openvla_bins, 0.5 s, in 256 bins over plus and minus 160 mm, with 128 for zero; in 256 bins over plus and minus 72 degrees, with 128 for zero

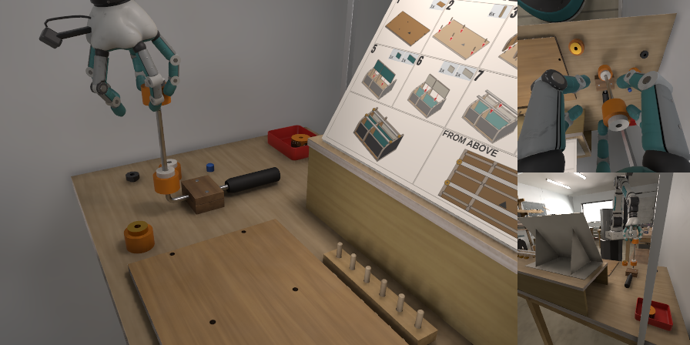R -195 -127 715, 10 81 58, 49 -55 68, 77, tips 0 -46 146, 43 -14 146, 29 37 146, -29 37 146, -43 -14 146. Base. Camera 455, 0 -89 -45

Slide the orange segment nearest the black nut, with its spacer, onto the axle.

128 137 133 128 128 128 119 128 128 128 128 128 128 128 128 128 128 128 128 128 128 128 128 128 128
